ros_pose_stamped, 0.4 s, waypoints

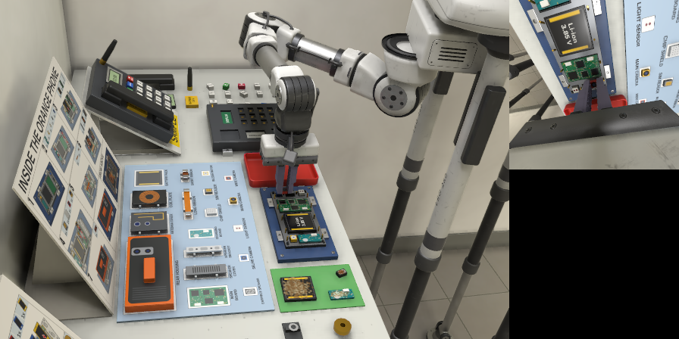R 487 217 54, -1 0 -100, 98 22 -1, 11. Base. Camera 538 1168 777, 1 -81 -58, -100 -7 7
pose: {position: {x: 0.4872, y: 0.2175, z: 0.0536}, orientation: {x: -0.625, y: -0.781, z: 0.004, w: 0.001}}
gripper: {position: 0.0109}
base: {forward: 0.0000, left: 0.0000, turn_left: 0.000}

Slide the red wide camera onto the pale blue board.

pose: {position: {x: 0.5731, y: 0.1657, z: 0.0428}, orientation: {x: -0.625, y: -0.781, z: 0.004, w: 0.001}}
gripper: {position: 0.0083}
base: {forward: -0.0001, left: -0.0001, turn_left: 0.000}
